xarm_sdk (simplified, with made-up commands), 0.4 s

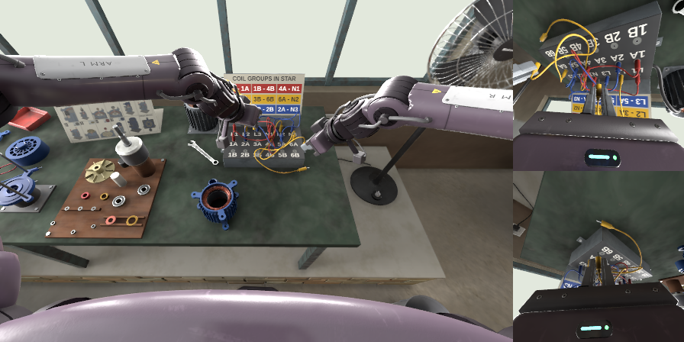R 574 -137 102, 40 35 -85, -75 66 -8, 9. L 617 32 143, 50 -34 -80, 40 91 -15, 9. Base. Head 2 55. Camera 128 2 590, 58 2 -82, 4 -100 0
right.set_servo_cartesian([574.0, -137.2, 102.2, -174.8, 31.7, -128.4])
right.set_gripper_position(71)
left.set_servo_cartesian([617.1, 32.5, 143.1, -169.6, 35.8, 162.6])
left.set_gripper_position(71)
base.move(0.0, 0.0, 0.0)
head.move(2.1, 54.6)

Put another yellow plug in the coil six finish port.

right.set_servo_cartesian([587.4, -117.1, 90.9, -179.8, 40.0, -131.8])
right.set_gripper_position(2)
left.set_servo_cartesian([627.2, 19.1, 93.2, -180.1, 42.4, 152.0])
left.set_gripper_position(2)
